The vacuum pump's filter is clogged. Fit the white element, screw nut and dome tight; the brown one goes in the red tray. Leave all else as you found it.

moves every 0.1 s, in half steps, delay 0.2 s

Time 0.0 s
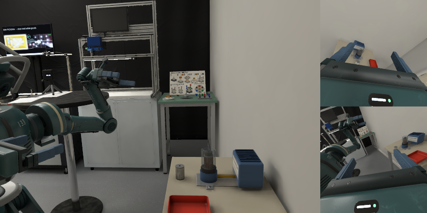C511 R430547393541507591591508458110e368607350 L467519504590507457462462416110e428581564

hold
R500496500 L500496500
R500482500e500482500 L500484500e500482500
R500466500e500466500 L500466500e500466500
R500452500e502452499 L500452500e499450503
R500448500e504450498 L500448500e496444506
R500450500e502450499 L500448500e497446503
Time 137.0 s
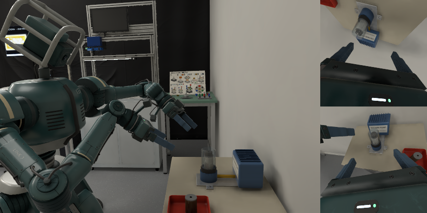C511 R506572456579558518522500402110e434575388 L531569490567564463531521593110e479541583

done
